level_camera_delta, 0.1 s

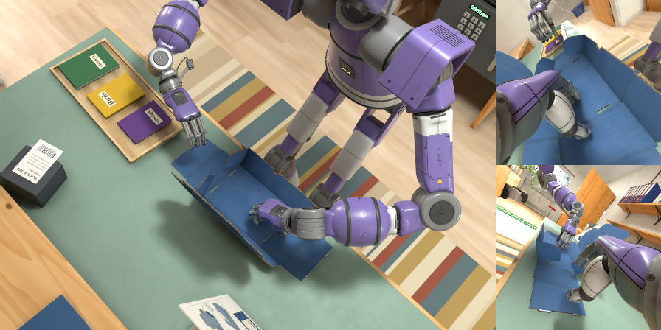R -43 1349 855, 23 88 -41, 43 -48 -77, 52, tips 15 14 124, 21 80 125, 4 80 125, -13 80 122. L 170 1414 631, -1 100 0, 73 1 -69, 55, tips 15 -11 124, 21 -83 126, 4 -81 125, -13 -80 121. Base. Camera 2167, 6 87 50, 100 -7 0

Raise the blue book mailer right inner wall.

R498503501495501498501t500500500i500500500r500499500 L504514498500500498504t497504500i500502500m500498501r500500500
